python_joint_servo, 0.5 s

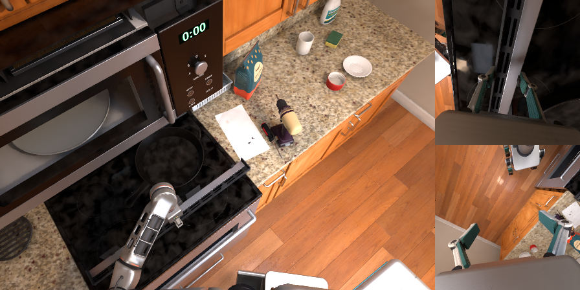R joints 165 17 -142 56 -101 164 127, 453 -288 530, 0 0 -100, 0 100 0, 144. L joints 128 102 -119 119 129 -123 15, 351 578 25, 0 0 -100, 71 71 0, 60. Torso joints 277. Camera 58 347 1276, 46 7 -89, 13 -99 -1
right.servo_j([2.884, 0.301, -2.477, 0.973, -1.768, 2.860, 2.218])
right.gripper.move(0.144)
left.servo_j([2.238, 1.788, -2.077, 2.070, 2.254, -2.143, 0.267])
left.gripper.move(0.060)
torso.move(0.277)

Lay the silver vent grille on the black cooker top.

left.servo_j([2.236, 1.788, -2.077, 2.070, 2.254, -2.142, 0.265])
left.gripper.move(0.101)
